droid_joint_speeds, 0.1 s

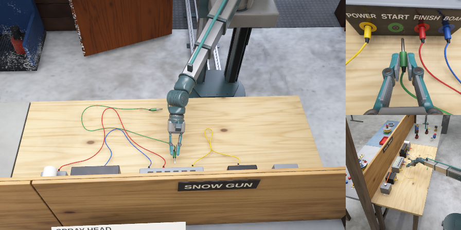R joints 28 80 143 142 27 -38 135, 861 -362 71, 73 -8 -68, 0 -99 11, 13. Torso joints 671. Base. Camera 1583 -430 1328, -59 4 -81, 5 100 2

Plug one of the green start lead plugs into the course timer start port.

[-0.07, -0.03, 0.025, 0.025, -0.09, 0.11, 0.12, 1.00, 0.000, 0.000, 0.000, 0.00]
